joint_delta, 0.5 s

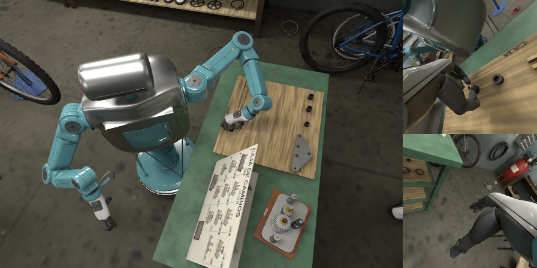R joints 31 42 -22 144 31 -107 47, 425 -226 17, -10 0 -100, 100 0 -10, 96, tips 15 -12 123, 21 106 124, 4 106 125. L joints 100 129 -106 133 121 -77 -113, 192 381 20, 12 -10 -99, 24 97 -7, 9, tips 18 -30 107, 18 -64 108, 6 -43 74. Torso joints 170. Base. Camera 741 138 1026, -49 8 -87, 26 96 -6

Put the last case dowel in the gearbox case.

L499501499501499501500492t500495500i500507500m500500500 B500500500
